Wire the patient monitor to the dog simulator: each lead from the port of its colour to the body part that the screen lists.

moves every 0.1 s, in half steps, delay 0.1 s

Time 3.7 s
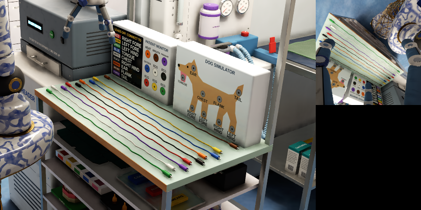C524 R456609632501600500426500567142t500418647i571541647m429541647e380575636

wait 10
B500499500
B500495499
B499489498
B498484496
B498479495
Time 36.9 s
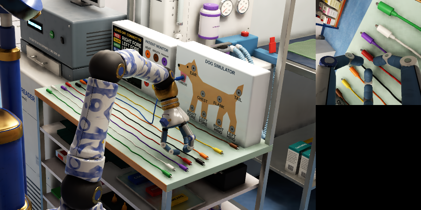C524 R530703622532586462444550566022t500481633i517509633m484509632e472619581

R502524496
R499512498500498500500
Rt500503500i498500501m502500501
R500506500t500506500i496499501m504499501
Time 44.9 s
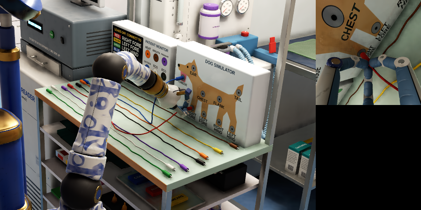C524 R534695696562563547450578462004t500492631i509505633m491505633e473625595

R508500502504500495500i498499499
R510500505506500491500m502499499
R511500507505500492500i499499499m501499499
R513502506504500495500i499499499
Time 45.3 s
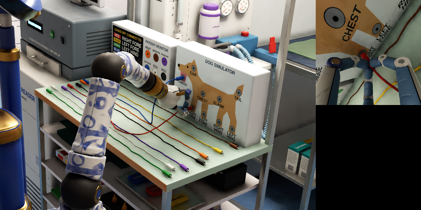C524 R534695696564560549453580464005t500491631i510506633m491506633e471625595

R510502505
Ri498498500
hold
Rm502497500
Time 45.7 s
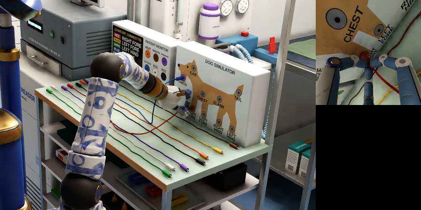C524 R535695697565558550454582465006t500490632i510506633m490507632e471625596

Ri497497499
Rm503497500
R504500502
R500500500i496497499m503496499
R499500498
R499498498i496497498
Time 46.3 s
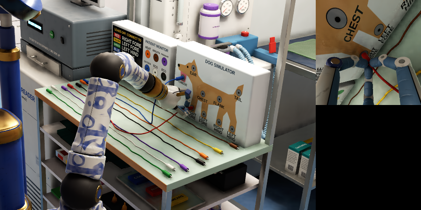C524 R535695697565558550454582465006t500490632i510505634m491506634e471625596

Ri496498497m503497498
Ri496498497m504497498
Rm504498497
Rt500498500i498499496m502499497
Rt500492500i503503496m496503497
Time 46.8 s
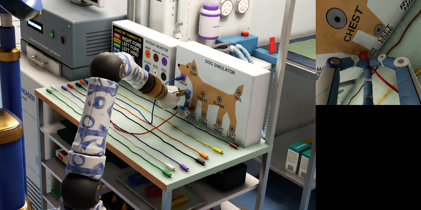C524 R535695697565558550454582465005t500490632i510505634m490505634e471625595

Rt500491500i505504496m494504497
Ri506505498m493505498
Ri505503501m495503501
Ri503502502
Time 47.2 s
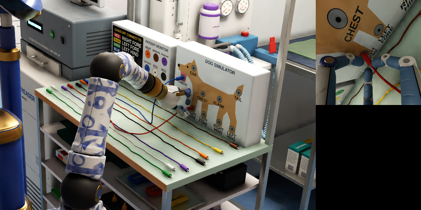C524 R535694697565557550454582465019t500481632i514509630m485508631e471625595

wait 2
R499500498i500500501
R495498496
R493496493
R488492489
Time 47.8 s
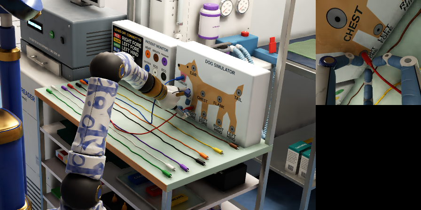C524 R534694696565557550454582465022t500481632i516510632m483509632e470625595

R486488485500504500500
R485488479499512503500
R484488475500520507500
R485484469501528509500
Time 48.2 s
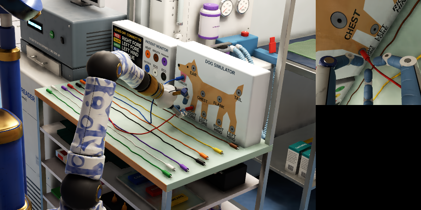C524 R532692693567558547452581467022t500481632i516510633m483509632e468623592

R487484464501534509500
R490484457501536509500
R494484449502536511500
R499486446500536512500
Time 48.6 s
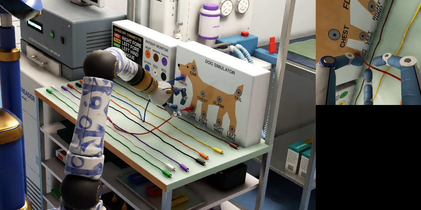C524 R529689684571562531440578481022t500481632i516510633m483509632e466622590

R504488446500536512500
R510490444502536511500
R513492442499536510500
R515496446499536510500
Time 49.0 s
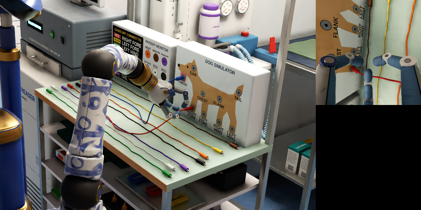C524 R529687671572569513431572500022t500481632i516510633m483509632e466621588

R518498446502536511500
R520500445500536512500
R521502447499536510500
R522506448499536510500
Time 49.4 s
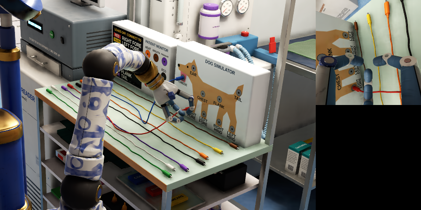C524 R532687658567575495427566520022t500481632i516510633m483509632e467620587

R524510447502536511500
R525514449502536511500
R525516454500536512500
R524518459500534512500
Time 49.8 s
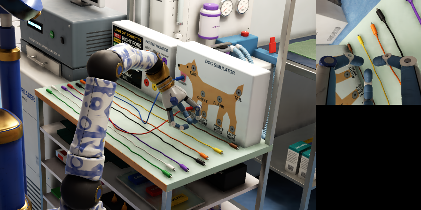C524 R537689646557580479431560540022t500481632i516510633m483509632e470621587

R520520464501534509500
R517522471501536509500
R517522478502534511500
R514522484501530509500
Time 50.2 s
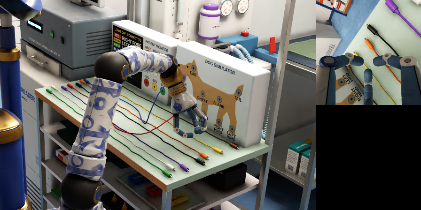C524 R541694638542584466439554558022t500481632i516510633m483509632e475624591

R509520487500524507500
R505516492500514504500
R504512495501506502500
hold
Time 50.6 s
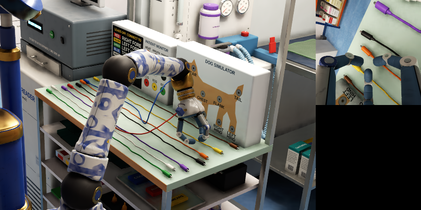C524 R543698635531586460448550569022t500481632i516510633m483509632e479627595

hold
hold
R505506492
R510516482
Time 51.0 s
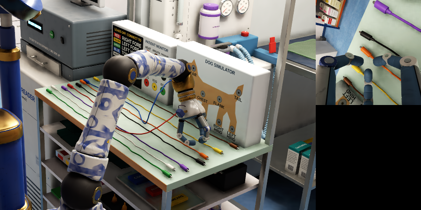C524 R543699635530587460448550569022t500481632i516510633m483509632e479627595

R512528481498500501500e499500503
R508536486
R505534492
R502524496
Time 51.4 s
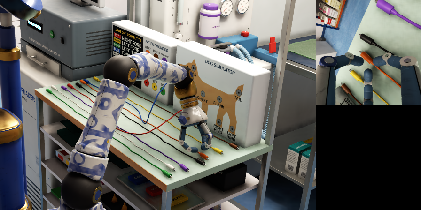C524 R545705631530586459448550569022t500481632i516510633m483509632e480627595

R499512498
Rt500503500i498499500m502500501
R500506500t500500501i496499501m504499501
R500506500500500500500t500500501
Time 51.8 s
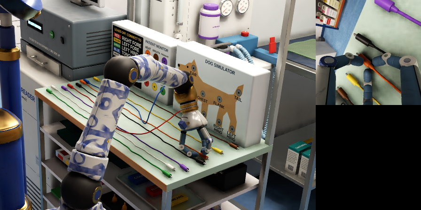C524 R545708631530586460448550569021t500481632i516508632m483508632e480627596

R501506502t500499500i496499500m504499500
R501508502i495498500m505498500
Ri497500500m503500500
R500506500t500504498i496498497m504499497
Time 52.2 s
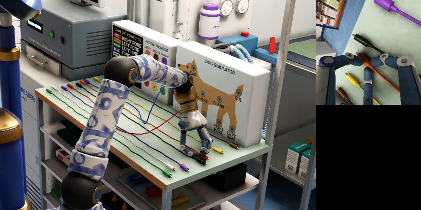C524 R545708631530587460448550569016t500480632i512506633m488506632e480628596

Rt500505499i496499497m504499497
R498504501
hold
R500502500
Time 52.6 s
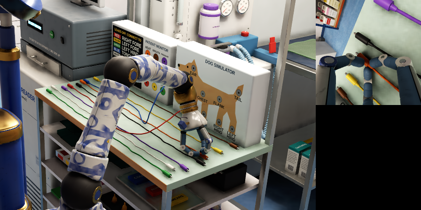C524 R545708631530586460448550569011t500483630i510505632m489505631e480628596

R500498500
R500496500
R500492500
R500486500t500502500i496498498m504498498
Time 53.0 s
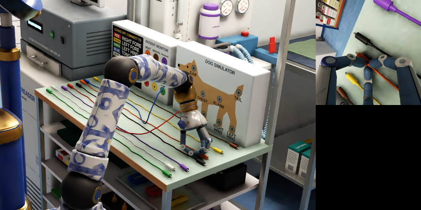C524 R545708632530586460448550569009t500484631i509505631m490505631e480627596

R500480500t500503499i495497497m505498497
R500478500t500504499i494497497m506497497
R500478500t500504499i493497496m507497496
R502480499i492497495m508497495
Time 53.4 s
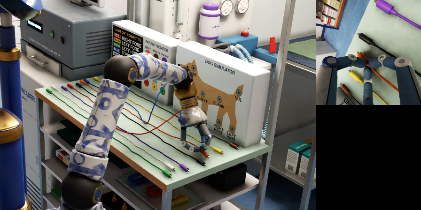C524 R545704632530587460448550569007t500487630i509504631m490504631e480627595

R502488499t500504498i491496494m509496494
R500496500t500504499i490496494m510496494
Rt500503499i490496493m511496493
Rt500503499i489496492
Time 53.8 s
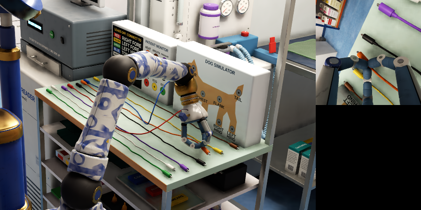C524 R545701631530587460448550569003t500491629i509502631m491503631e479626594

Rt500504498i487495491m513495491
hold
R500494500t500505498i486494490m514495490
R501486502i487495490m514495490
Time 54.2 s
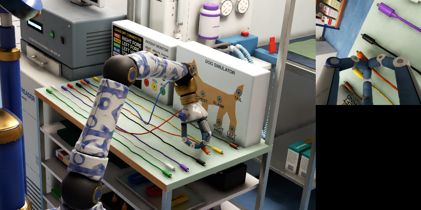C524 R545701632530586460448550569002t500492629i509502632m491502632e479626594

R501476502t500503499i488496492m512496492
R504468502t500502500i490497494m510497494
R505462504t500500501i492498495m508498495
R505456508500496500500i493499496m507499496
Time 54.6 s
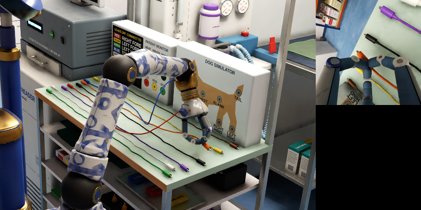C524 R545696632530587460448550569002t500492629i508502633m491502633e479626594

R506448513499488498500t500499501i494499497m506499497
R506442517500480496500i495499498m505500498
R506440525499472494500t500498502i496500498
R504438528499466494500m504500498
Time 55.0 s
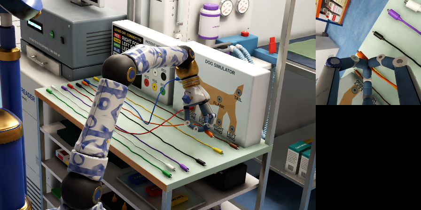C524 R547685635534586463443551564002t500491630i508503633m491503633e478625592

R501440535500464493500i496500498
R498444539500466493500
R493450545497466492500
R486454549499464491500m503500498
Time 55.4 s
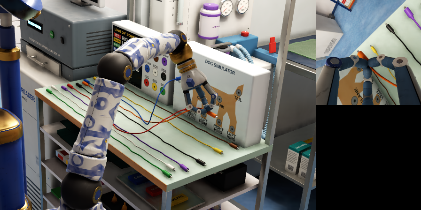C524 R547672642547584473431554547003t500490631i509503634m491503633e476623590

R482458551500464493500
R479464553500466493500
R473470555500466493500
R468474555500464493500i497500499
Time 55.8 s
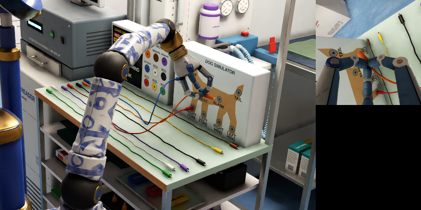C524 R545663652556581484424558530003t500490631i508503634m491503634e473623590

R467478553499464494500t500499501
R464482556499464494500
R461486555500466493500i497500498
R458490554500466493500
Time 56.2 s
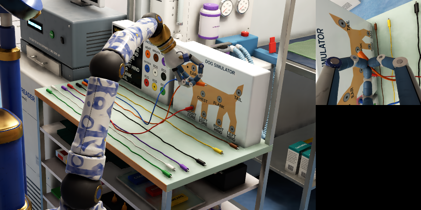C524 R537657667563577502423563505004t500490632i509503634m491503634e471622590

R460494553500464493500
R460498553500464493500
R464502551501464494500
R471506551500464496500
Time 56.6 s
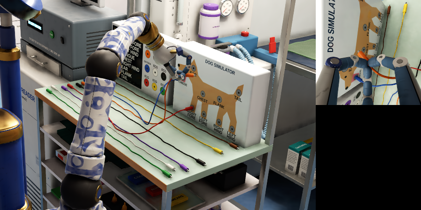C524 R529655678565574517427567487004t500490632i509503634m491503634e468622590

R486510546500464493500
R502514541500466493500
R516508530500470496500
R523506521501476497500
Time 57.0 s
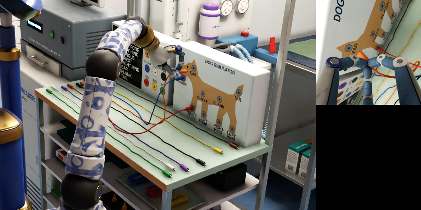C524 R524657690561571535438571466004t500490632i509503634m491503634e469622590

R520502513501484497500
R515500509
hold
hold
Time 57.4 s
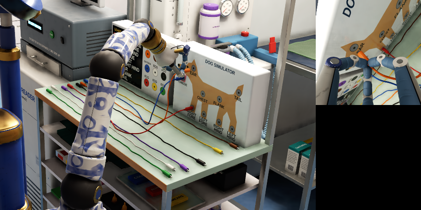C524 R528658694558570542444572458004t500490632i509503634m491503634e471622590

hold
hold
R502498503502500499500
R505494504
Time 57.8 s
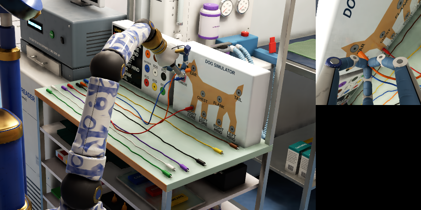C524 R529658695558570543444572458004t500490632i509503634m491503634e471622590

R506496506
R506498506502500499500
R506498506
R508498505
